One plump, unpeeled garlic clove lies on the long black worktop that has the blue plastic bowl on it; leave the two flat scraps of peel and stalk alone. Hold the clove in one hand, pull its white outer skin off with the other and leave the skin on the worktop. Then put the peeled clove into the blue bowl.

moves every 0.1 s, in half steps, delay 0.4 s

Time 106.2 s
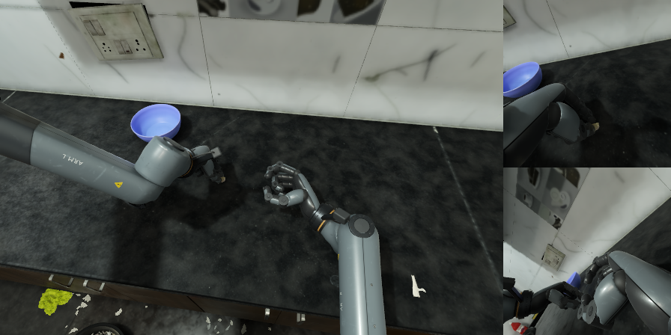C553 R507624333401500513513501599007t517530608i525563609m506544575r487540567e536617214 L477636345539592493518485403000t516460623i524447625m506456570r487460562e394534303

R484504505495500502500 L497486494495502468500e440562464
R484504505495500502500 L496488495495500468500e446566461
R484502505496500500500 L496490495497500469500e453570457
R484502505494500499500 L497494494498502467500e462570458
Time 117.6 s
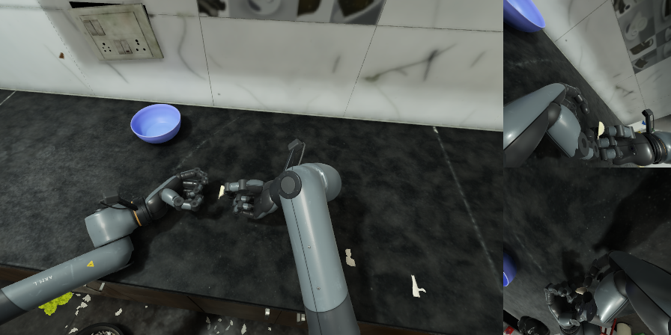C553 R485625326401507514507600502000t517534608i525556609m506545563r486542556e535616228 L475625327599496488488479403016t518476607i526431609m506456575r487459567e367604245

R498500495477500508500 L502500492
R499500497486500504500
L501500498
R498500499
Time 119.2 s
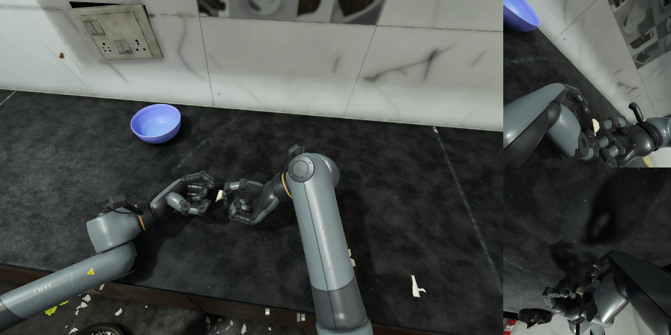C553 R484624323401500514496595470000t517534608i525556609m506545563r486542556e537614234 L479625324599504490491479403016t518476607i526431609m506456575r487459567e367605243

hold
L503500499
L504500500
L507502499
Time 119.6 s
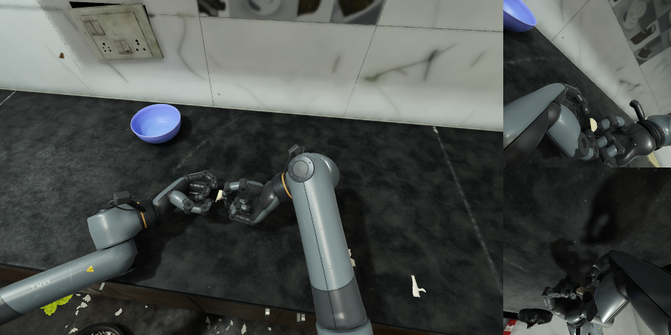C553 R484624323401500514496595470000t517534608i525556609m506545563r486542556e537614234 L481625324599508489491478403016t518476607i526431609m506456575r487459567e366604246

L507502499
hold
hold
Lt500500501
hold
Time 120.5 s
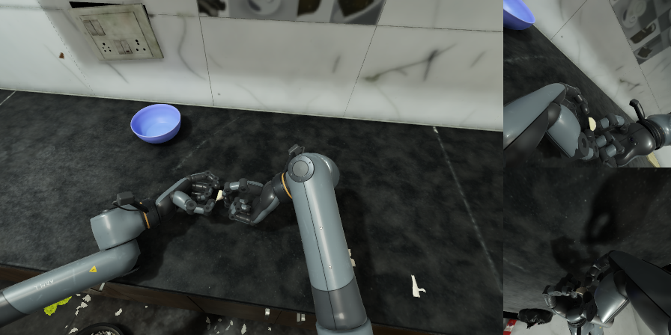C553 R484624323401500514496595470000t517534608i525556609m506545563r486542556e537614234 L482625324599508489491478403016t517476607i526431609m506456575r487459567e367604246

Lt500498500i500505500
Li500505500
Lt500498500i500505500
Lt500497500i500505500
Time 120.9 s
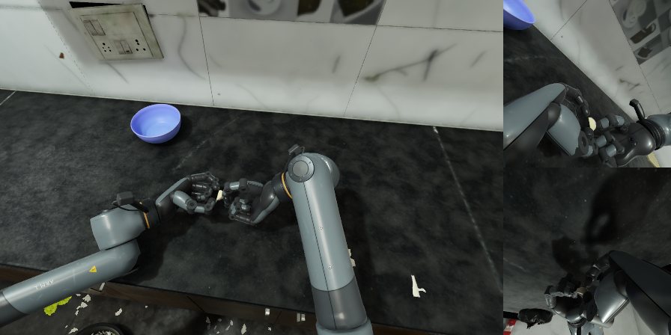C553 R484624323401500514496595470000t517534608i525556609m506545563r486542556e537614234 L482625324599508489491478403010t517472608i526436609m506456575r487459567e367604246

Lt500497500i500505500
Lt500496500i500505500
Lt500496500i500505500
Lt500496500
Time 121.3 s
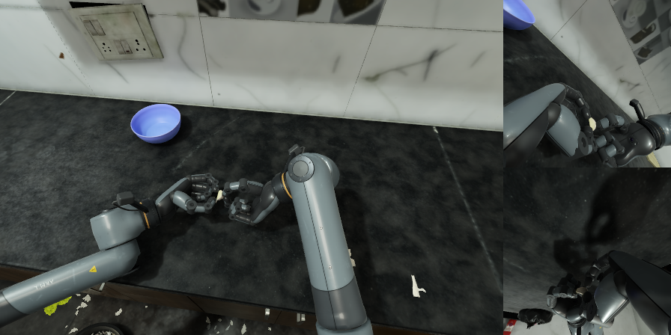C553 R484624323401500514496595470000t517534608i525556609m506545563r486542556e537614234 L482625324599508489491478403004t518470608i525442609m506456575r487459567e367604246

Lt500496500
Lt500496500
Lt500496500
Lt500495500
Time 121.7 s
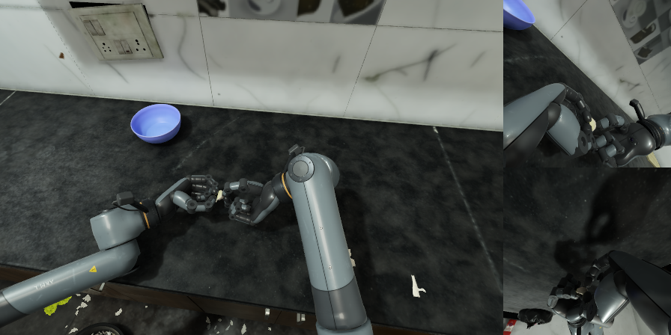C553 R484624323401500514496595470000t517534608i525556609m506545563r486542556e537614234 L482625324599508489491478403000t518465608i524449609m506456575r487459567e367604246

L501500498t500499499i500502499r500500499
Lt500498498i500503498m500500497r500500497
hold
Lt500498499m500500497r500500497
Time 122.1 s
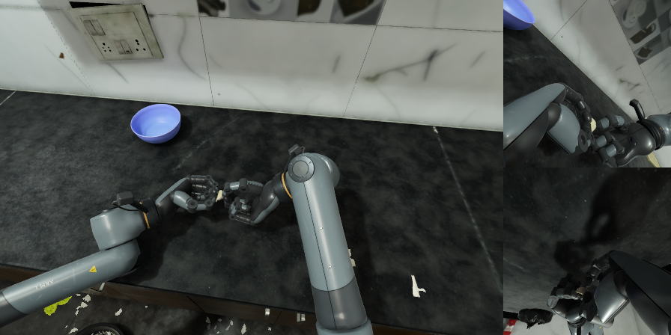C553 R484624323401500514496595470000t517534608i525556609m506545563r486542556e537614234 L482625324599508489491478403000t518461608i524449609m506456575r487459567e367604246

Lm500500497r500500497
Lm500500497
hold
hold
Lt500500499i500500499
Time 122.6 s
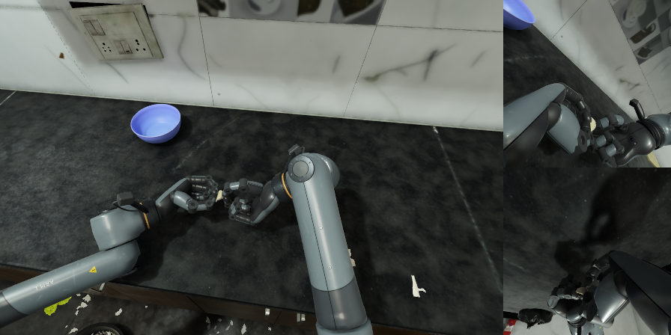C553 R484624323401500514496595470000t517534608i525556609m506545563r486542556e537614234 L482625324599508489491478403000t517461607i524450609m506456572r487459564e367604246

Lt500506501i501493500m500500502r500500502
Lt500512501i501485501m500500505r500500504
Lt500514501i501484501m500500505r500500505
Lt500512500i501488500
hold
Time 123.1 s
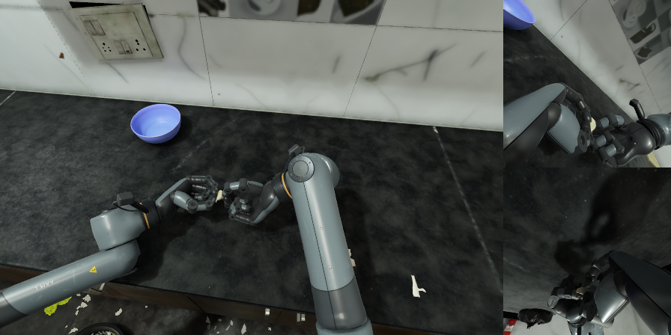C553 R484624323401500514496595470000t517534608i525556609m506545563r486542556e537614234 L482625324599508489491478403000t517461607i524449608m506456569r487459562e367604246

Lt500502500i500498500
Lt500499500
hold
Li500501500
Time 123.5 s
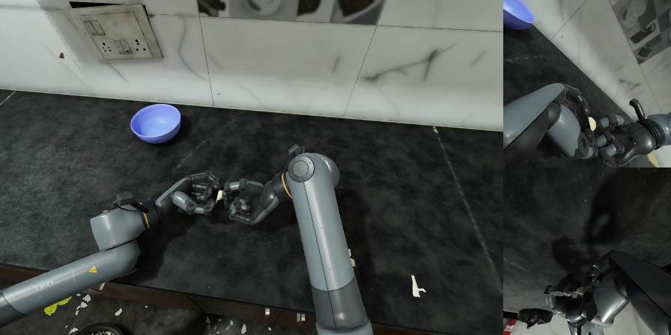C553 R484624323401500514496595470000t517534608i525556609m506545563r486542556e537614234 L482625324599508489491478403016t517476608i526432609m506456574r487459567e367604246

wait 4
L501502498
L504502497
hold
hold
hold
Lt500496500i499505500
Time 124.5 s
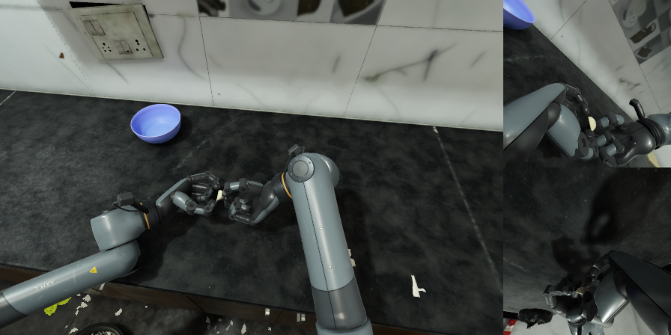C553 R484624323401500514496595470000t517534608i525556609m506545563r486542556e537614234 L482625324599508489491478403016t517476608i526432609m506456575r487459567e367605246

hold
Lt500496500i499505500
Lt500501500i500501500
Lt500499499i500501499m500500499r500500499
Lt501497498i500503498m500500497r500500497
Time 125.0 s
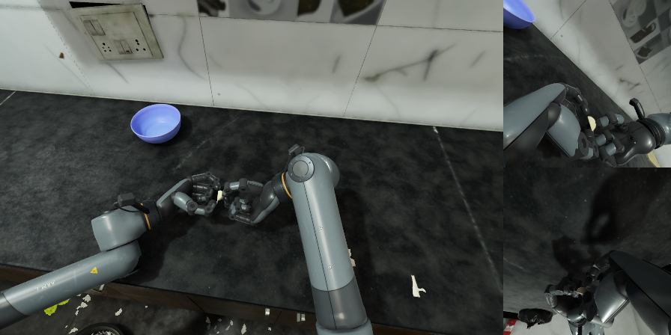C553 R484624323401500514496595470000t517534608i525556609m506545563r486542556e537614234 L482625323599508489491478403015t517475608i526433609m506456575r487459567e368605246

Lt501495498i500505498
Lm500500497r500500497
Lm500500497r500500497
Li500506498m500500497r500500497
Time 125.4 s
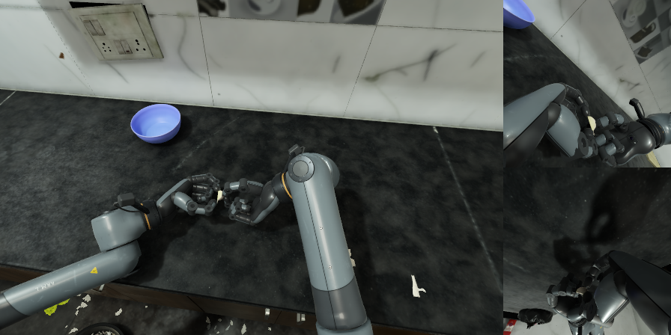C553 R484624323401500514496595470000t517534608i525556609m506545563r486542556e537614234 L482625323599508489491478403011t517474608i525437609m506456574r487459567e368605246

Lm500500497r500500497
Lm500500497r500500497
hold
Lm500500497r500499497
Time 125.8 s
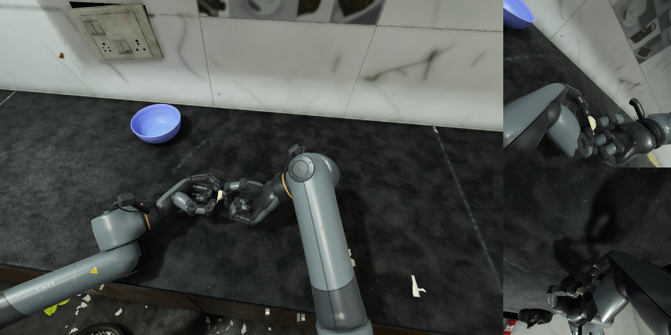C553 R484624324401500514496595470000t517534608i525556609m506545563r486542556e537614234 L482625323599508489491478403010t517473608i525437609m506456570r487459563e368605246

hold
hold
Lt500498499i500503499
Lt500500499i500501500m500500501r500501501
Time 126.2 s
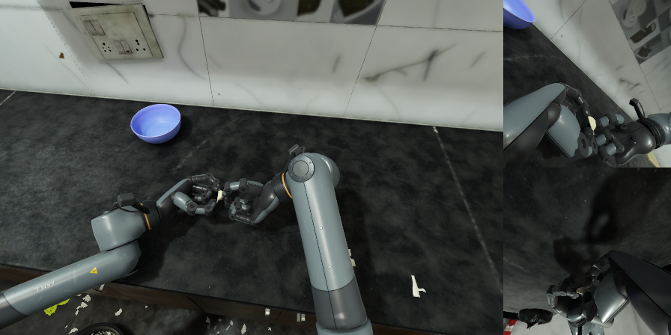C553 R484624323401500514496595470000t517534608i525556609m506545563r486542556e537614234 L482625323599508489491478403010t517473608i525437609m506456567r487459559e368605246

Lt500501500i500499500
Lt500502500i500498500
hold
Li500498500m500500502r500500502
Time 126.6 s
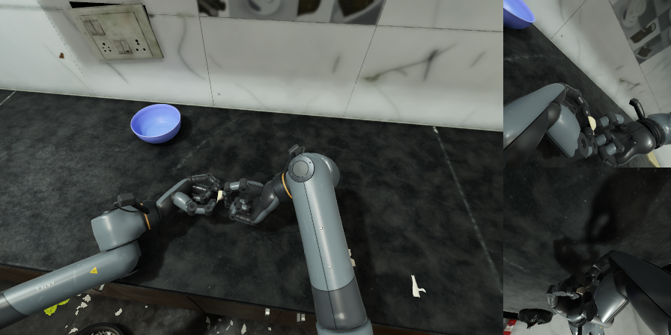C553 R484624323401500514496595470000t517534608i525556609m506545563r486542556e537614234 L482625323599508489491478403010t517473608i525437609m506456565r487458557e368605246

Lt500499500m500501505r500500505
Li500499500m500500506r500501506
Lm500500506r500500505
Lr500500503
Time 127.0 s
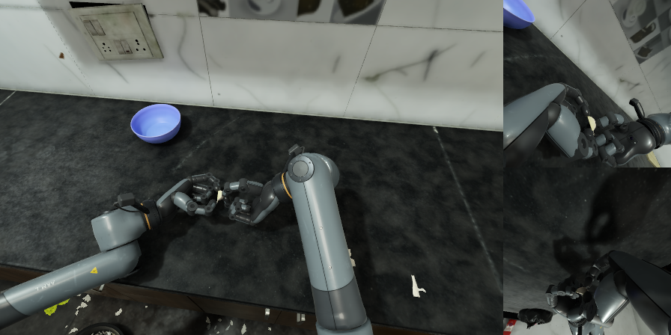C553 R484624323401500514496595470000t517534608i525556609m506545563r486542556e537614234 L483625323599508489491478403013t517475608i526435609m506456566r487459558e368605246

Lr500500502
L500498500495498502500m500500501
L500498500483498502500m500500501r500500501
L500498500480498503500
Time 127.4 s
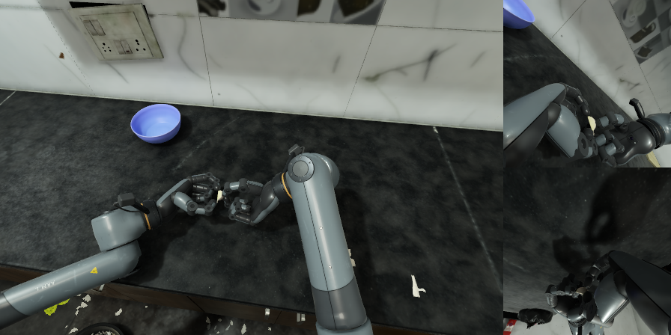C553 R484624323401500514496595470000t517534608i525556609m506545563r486542556e537614234 L483625323599508489491478403012t517474608i526434609m506456573r487460565e368605246

hold
hold
hold
Li500503500
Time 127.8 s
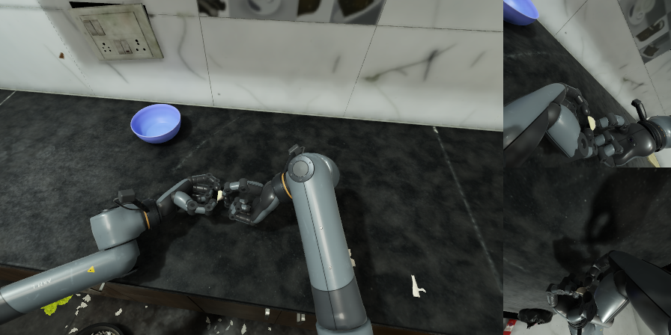C553 R484624323401500514496595470000t517534608i525556609m506545563r486542556e537614234 L483625323599508489492470405012t517474608i526434609m506456574r487460566e366603247

Li499505500
Li499505500
Li500501500
Lt501496499i500502499
Lt501494498i500504497m500500497r500500497
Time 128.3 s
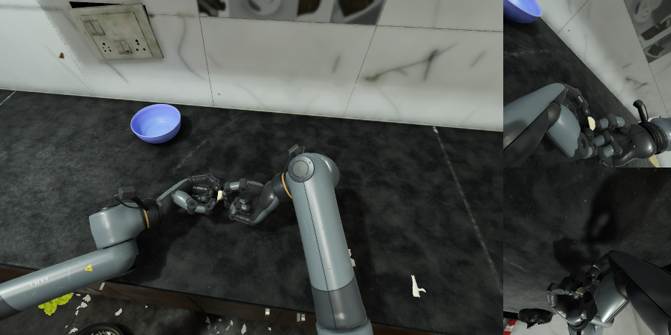C553 R484624323401500514496595470000t517534608i525556609m506545563r486542556e537614234 L483625323599508489493468406011t517474608i526436609m506456574r487460566e365602249

Rt500505498i500495497r500501500 Lt501494498
Lt501493497i500506497m500500497r500500497
Lm500500497r500500497
Lm500500497r500500497
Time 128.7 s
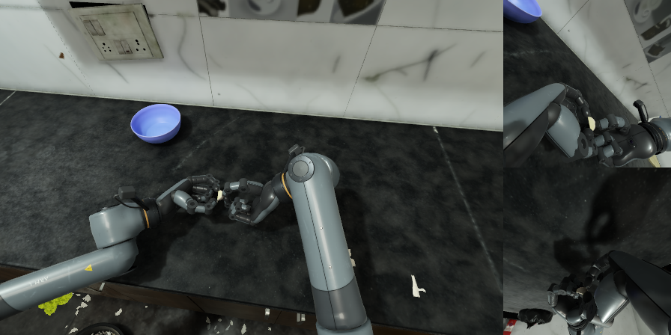C553 R484624323401500514496595470000t517534608i525556609m506545563r486542556e537614234 L482625323599508489493468406010t517473608i525438609m506456574r487460566e365602249

Lm500500497r500500497
hold
Lm500500497r500499497
hold
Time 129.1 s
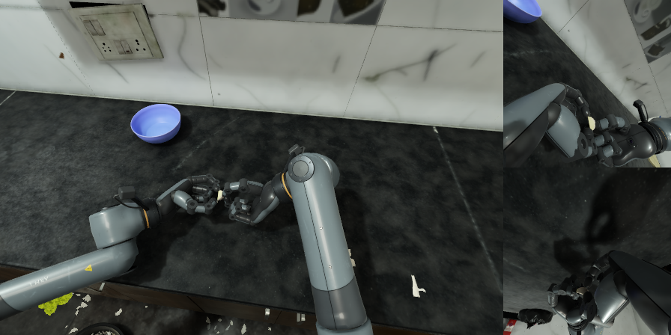C553 R484624324401500514496595470000t516534608i525556609m506545563r486543556e537614234 L482625323599508489493468406010t517473608i525437609m506456570r487460562e365602249

Lm500500497r500499498
Lt501492497i499507497m500499498r500499499
Lt502488495i499511495
Lt502486495i499512494
Lt502486494
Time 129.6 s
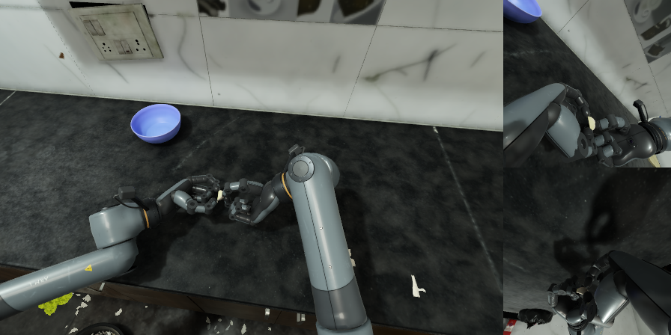C553 R484624324401500514496595470000t516534608i525556609m506545563r486543556e537614234 L482625323599508489493468406010t517473608i525437609m506456566r487459558e365602249

hold
Lm500500499r500499499
hold
hold
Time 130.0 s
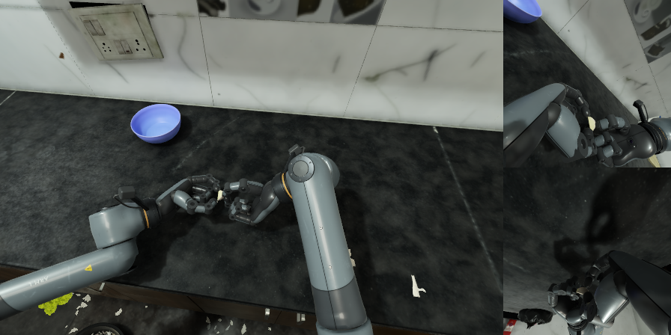C553 R484624324401500514496595470000t516534608i525556609m506545563r486543556e537614234 L482625323599508490493468406010t516473608i525438609m506455564r487458557e365602249

R527502488
R552504476e536496477
R545502482t502505498e534494480 Lt502490496i499508496
Rt501503499i500498500 Lt501496500i500504500
Rt500501501i500499502m500499512r500497510 Lt499505504i500499505m500501512r500503511
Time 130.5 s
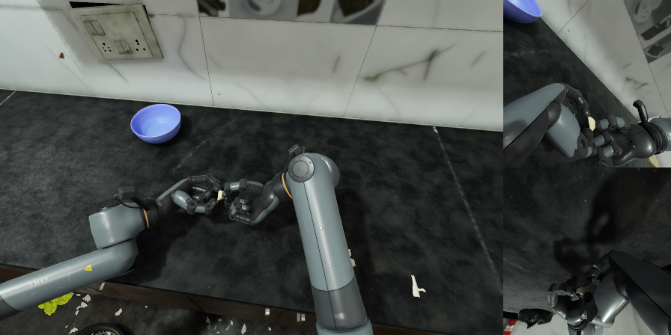C553 R484624323401500513496595470000t516534608i525556609m506545563r486543556e537614234 L482625323599508489493468406010t516473608i525438609m506455563r486457556e365602249

Rt500502502 Lt499501504i500500504
Rt500503501 L498500499t499499503i500501503
Rt500501499i500498499m500500502 Lt500496501
Rt501504498i500495498m500500498r500500498 Lt500499500i500501500
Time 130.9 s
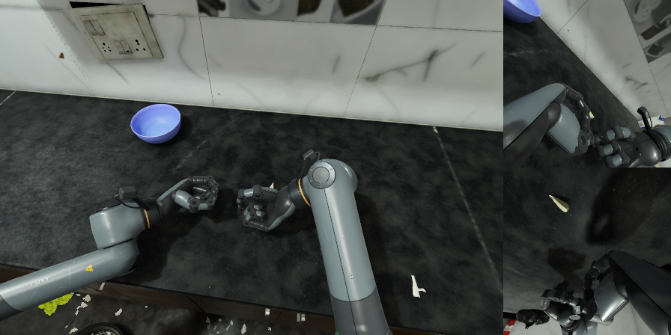C553 R492625320401500514496595470000t518539606i524551607m506545564r486543557e543613230 L483625323599508489493468406000t518460604i524449605m506455564r486457557e365602249

Rt501502499i500497499m500500497r500500497 Lt501494497i500506496m500500498r500500498
R502498501m500500497r500500497 L497498501502500501500t501495498i500505497m500500497r500500497
R512494500508494498500i500498499m500500497r500501498 L492492502506502506500t501498499i500503499m500500497r500500497
R526488499516490495500m500500497r500501498e533486502 L486484501512506511500i500502499m500500497r500500497
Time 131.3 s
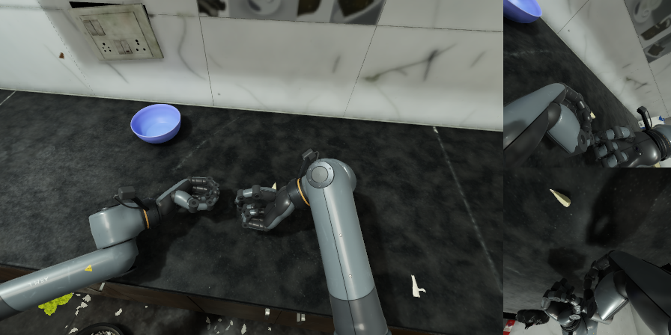C553 R491625320401500514496595470000t517539608i524551609m506544575r487540566e542613230 L483625323599508490493468406000t517461608i524449610m506456575r487460567e365602249

R538484498521486496500e549478502 L480476503516508516500m500500497r500500497
R544482499524482495500e544478504 L475470504519510520500m500500497r500499498
R546480500525482493500e534482505 L472468505521512521500
R544478499527482492500e540478502 L472470505522512522500t500498499
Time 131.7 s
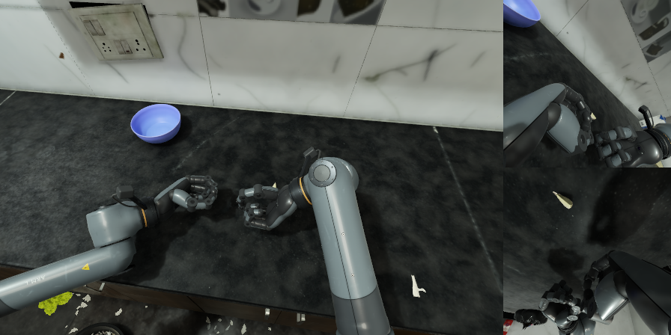C553 R493624320401501511498596474000t517539608i524550609m506544571r487541563e543613231 L481624324599512489493470405000t517460608i524450609m506456572r487460564e364601249

R545478498527480492500e546472500 L472470505522510522500
R542480498525482493500t500502499i500499499e537474500 L475472504520510518500i500501499
R532486500518488496500 L483478502515508513500
R521490500511492497500 L490486501509506509500
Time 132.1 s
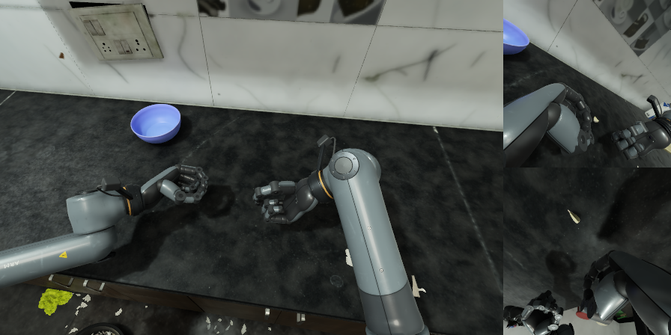C553 R503620320400505499505600492000t517539608i524550609m506544569r487541562e552608231 L475618324595528484489483402000t517461608i524450609m506456569r487459561e357591256

R507496499505496498500 L495494502504502505500
hold
R500500500
hold
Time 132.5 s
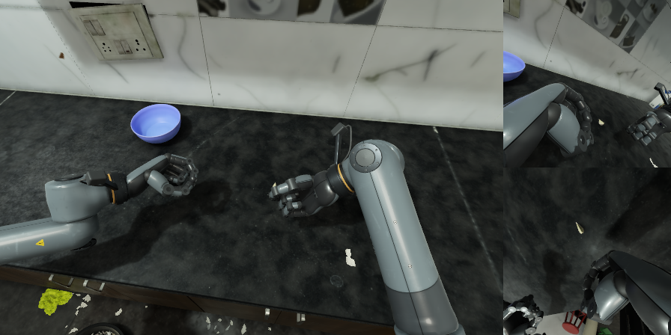C553 R511616319401510489509599509000t517539608i524551609m506544569r487541562e560603232 L471614325589542483484495401000t517460608i524449609m506456569r487459561e351579260

hold
Lt500503504i500494507m500500501
Lt499518513i502476516m500500502r500500501
Lt499539516i504457516m500500504r500501503
Lt501542510i504458507m500500505r500501504
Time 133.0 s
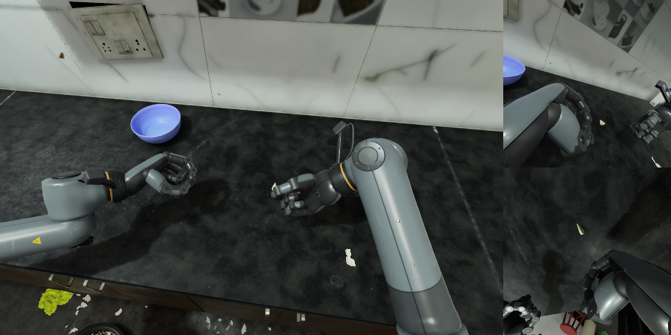C553 R511616319401511488510599510000t517539608i524551609m506544569r487541562e560603232 L470613325589543483484496401000t517460608i524449609m506456569r487459561e350577261

Lt502531502i503472498m500500504r500501504
Lt501517497
Lt500508498i501495498
hold
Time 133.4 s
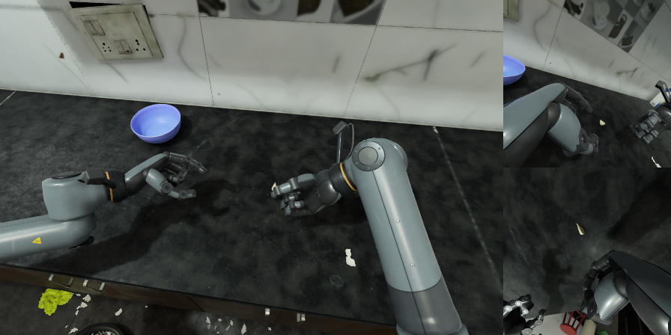C553 R511616319401511488510599510000t517539608i524551609m506544569r487541562e560603232 L470614325589543483484496401036t516488624i527414628m506456572r487460563e350577261

hold
R505500503505496498500t501501499i500499499 L508498502506504506500t500489501i499509501
R512500507511492497500t500497499i500504500m500500502r500499502 L515494506514506512500t500489502i499515502
R520502513516488495500t500493500i501509500m500500505r500499504 L522492510520508518500t500490501i499515501
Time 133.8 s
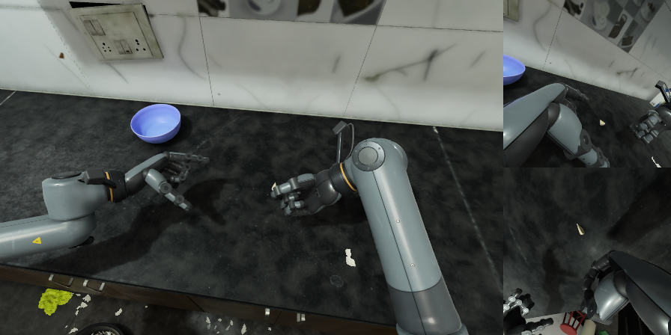C553 R511616319401511488510599510000t517539608i524551609m506544569r487541562e560603232 L470614325589543483484496401070t517512622i529396624m506456575r487460566e350577261

R523502515522486494500t500492501i501511501m500500505r500499505 L525492512522510522500t500490500i499512500
R523502515524486495500t500494500r500500503 L527492513523512524500t500489500i499511500
R522502514524484495500i500503500 L528492511523512524500t500489500i499511500
R522500514522484494500t500499500 L526492510525512525500t500489500i499512500
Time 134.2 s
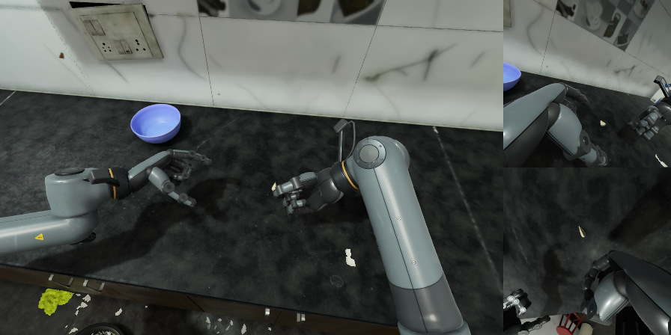C553 R513616320402513484511598516000t517538607i524553609m506544570r487541563e561603232 L472613326585549484481502402055t517503624i528407625m506456575r487460567e351576263

R523500515522484494500 L526492510526512524500t500490500i499512500
R523502515523486492500 L528494511524512523500t500491500i500506500
R524502514525486493500 L531496510523512524500t500492500i500506500
R523500513524484495500 L529496509525512525500t500492500e533462544
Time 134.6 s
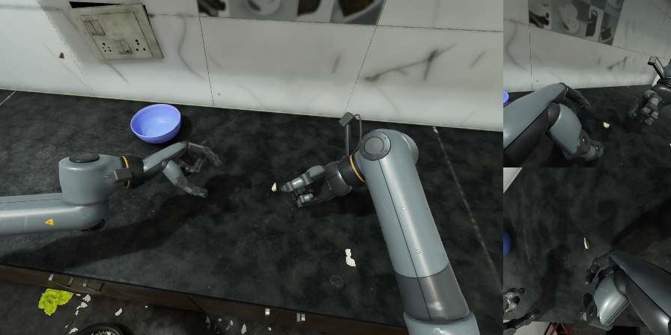C553 R518617323405521476512593534006t517531607i525562609m506544574r487540567e562601235 L478612329574566487471514406035t517490624i526422625m506456575r487460567e355569274

R522500514522484494500 L529498509526510524500t500498499i499508498e535466540
R522500514522486494500 L530502508524510523500t500499500i500501500e537470537
R522502514522486494500 L530504508524512523500t500498500i500502500e539476533
R523502513522484494500 L531504506523512524500t501489498i500507498m500500498r500499498
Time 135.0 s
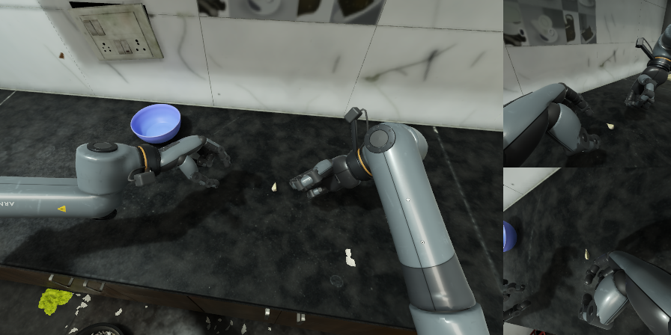C553 R524617326410530469511585551006t517531608i525562609m506544574r487540567e564598237 L484612331560580495458525413019t517479624i525432625m506456575r487460567e361562283

R523500513522484494500 L531506506523510524500t500499500i500499500m500500501r500499500
R523500515524486495500 L532510504526512524500t499501501i500496501m500500501r500500501
R522502514524486495500 L532514504526512524500t499503501
R523502513522484494500 L532516504524510523500
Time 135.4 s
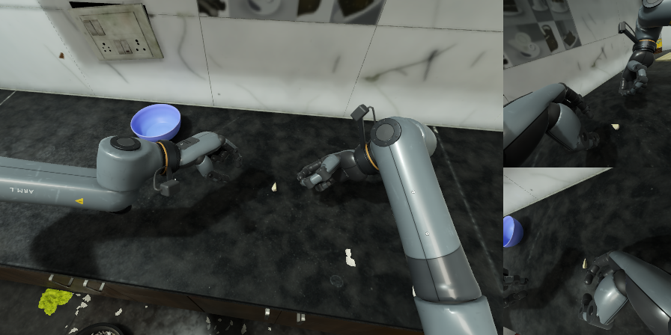C553 R529618329415540465508575566006t517531608i525562609m506544574r487540567e565597239 L489613334545589506446532422013t517475624i525436625m506456575r487460566e369555291

R523500513522484494500 L532518504524512523500i500499500
R523500513522486494500 L533520502523512524500
R522500514524486495500 L533522502523510524500
R523502513524484495500 L533524502526510524500e557492516
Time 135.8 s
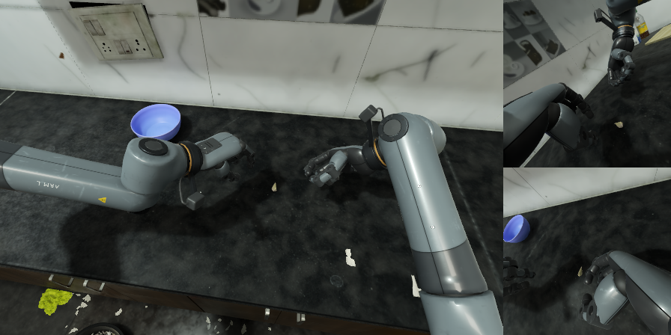C553 R534619332422550463502562578006t517531608i525562609m506544574r487540567e566595241 L496616335529593520434535434012t517474624i525434625m506456575r487460567e379552298

R521502512522484494500 L533526502526512524500
R523500513522486494500 L533526502524512523500
R523500513523486492500 L534528501524512523500
R521502512525484493500 L534528501524510523500
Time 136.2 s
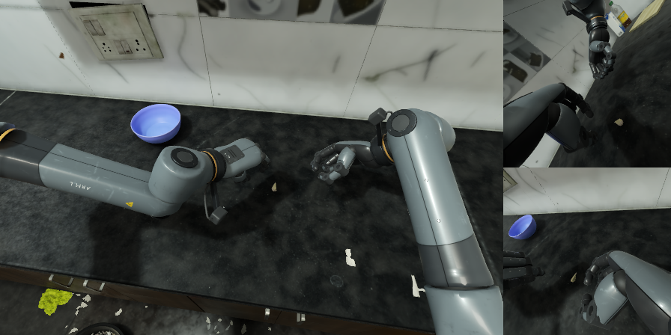C553 R539619335428559463495548588006t517531608i525562609m506544574r487540567e566594242 L502620337515592535422533446012t517474624i525434625m506456575r487460567e390551302

R521500512522484494500 L531528501524510523500
R516500509515490497500 L523522499518508517500e548502500
R510500506510494499500 L513514501510506510500
L504504500504502505500
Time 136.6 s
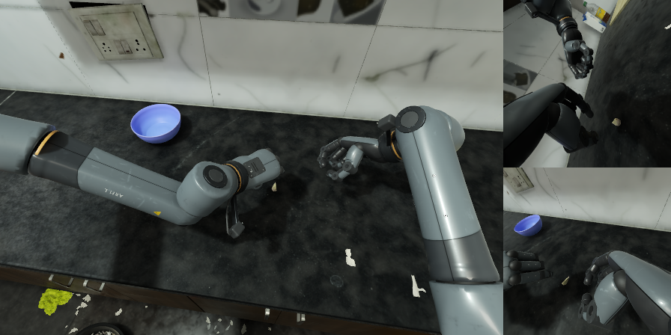C553 R545620338436569466486533593006t517531608i525562609m506544574r487540567e567592243 L509626338503586552412527460012t517474624i525434625m506456575r487460567e404551305

hold
L500500500500500500500
L500500500
hold
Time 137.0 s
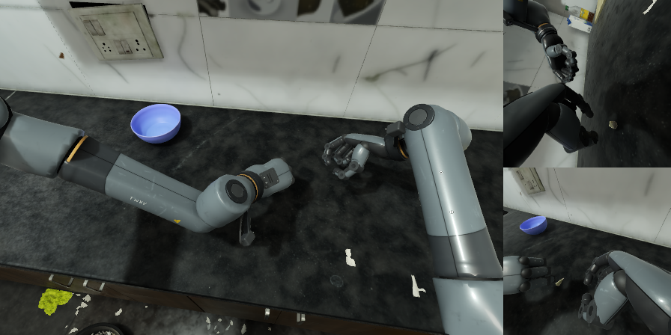C553 R548620340440574469479523595006t517531608i525562609m506544574r487540567e567592244 L513631339497579561408521468012t517474624i525434625m506456575r487460567e414552305

hold
L503508504t500499500i500501500
L506520506t501494499i500506499m500500499r500500499
L509530508t500498500i500502500m500500499r500499500
L509532509m500499500r500499500
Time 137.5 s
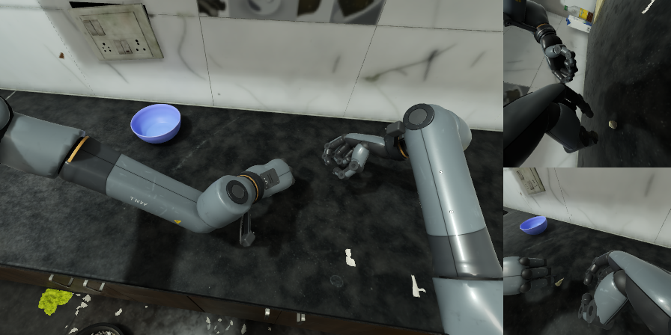C553 R548620340440574469480523595006t517531608i525562609m506544574r487540567e567592244 L513630339496579561408521468012t517474624i525434625m506456575r487460567e414552305

L507524508m500500501r500500501
L504516505t500501500r500501500
hold
L500502500
